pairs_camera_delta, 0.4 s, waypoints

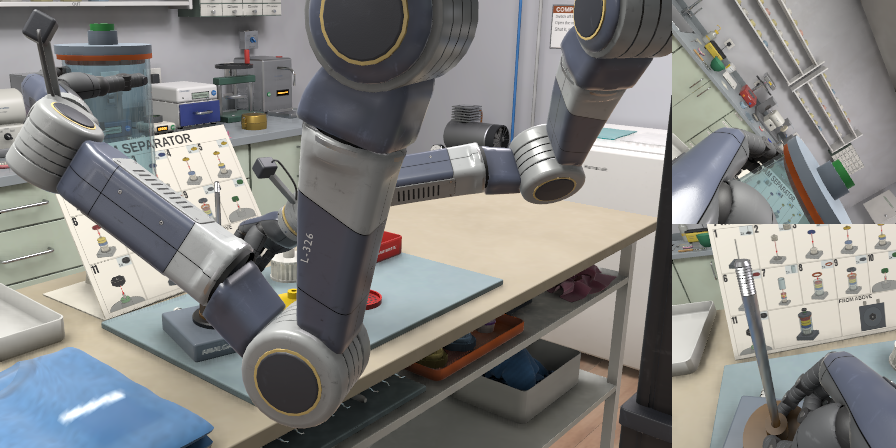R -172 81 1185, -59 80 -3, -39 -25 89, 9, tips 15 29 124, 15 62 126, 6 43 74, -10 41 66, -21 39 60. L -282 -173 918, 38 -37 85, 92 11 -37, 94, tips 15 7 124, 20 -101 125, 3 -102 126, -13 -102 121, -28 -103 103. Base. Camera 515, 0 -96 -28

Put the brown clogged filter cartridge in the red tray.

R: position x=+0 y=-39 z=-11 grip=-9 thumb thumb_x=+1 thumb_y=+14 thumb_z=-4 index index_x=+2 index_y=-14 index_z=-5 middle middle_x=+0 middle_y=+0 middle_z=-5 ring ring_x=+0 ring_y=+0 ring_z=-5 little little_x=+2 little_y=+0 little_z=-5 | L: position x=+0 y=-1 z=+0 rotation rx=+0.1 ry=+0.0 rz=+0.0 grip=-14 thumb thumb_x=+3 thumb_y=-38 thumb_z=+2 index index_x=+0 index_y=+19 index_z=+3 middle middle_x=+1 middle_y=+13 middle_z=+1 ring ring_x=+1 ring_y=+6 ring_z=+1 little little_x=+0 little_y=-1 little_z=+0 | base forward=+0 left=+0 turn_left=+0.0
